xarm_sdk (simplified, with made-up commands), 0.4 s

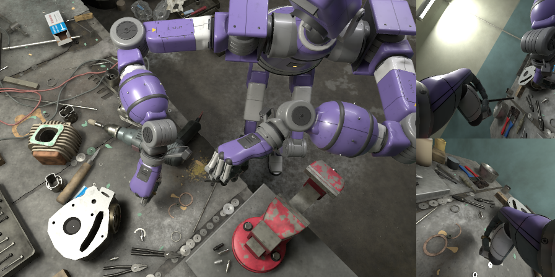R 492 -420 50, 0 0 -100, 91 -43 0, 0, tips 18 35 106, 19 55 108, 7 44 64, -10 42 57. L 529 -234 295, 63 -32 -71, -23 80 -56, 0, tips 17 -37 106, 19 -52 108, 6 -45 63, -10 -43 57. Camera 776 -248 1030, -44 -2 -90, -7 100 1
right.set_servo_cartesian([492.0, -420.0, 49.5, -179.9, -0.2, 64.8])
right.set_gripper_position(0)
right.move_thumb(17.9, 35.1, 106.0)
right.move_index(19.0, 55.1, 108.2)
right.move_middle(6.6, 43.8, 63.8)
right.move_ring(-10.0, 41.7, 56.9)
left.set_servo_cartesian([528.9, -233.7, 295.4, -142.0, 25.2, -145.5])
left.set_gripper_position(0)
left.move_thumb(17.5, -36.7, 106.3)
left.move_index(19.5, -51.9, 108.1)
left.move_middle(6.3, -45.4, 63.5)
left.move_ring(-10.1, -42.9, 56.8)

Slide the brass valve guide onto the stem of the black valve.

right.set_servo_cartesian([486.4, -382.7, 114.0, -171.5, -11.0, 64.7])
right.move_thumb(18.8, 42.8, 102.1)
right.move_index(20.3, 47.4, 103.8)
right.move_middle(6.6, 44.5, 63.4)
right.move_ring(-10.0, 42.3, 55.7)
left.set_servo_cartesian([528.8, -233.7, 295.5, -141.9, 25.2, -145.5])
left.set_gripper_position(1)
left.move_thumb(17.7, -41.6, 103.4)
left.move_index(20.1, -47.7, 105.6)
left.move_middle(6.3, -44.6, 63.2)
left.move_ring(-10.0, -42.8, 56.9)
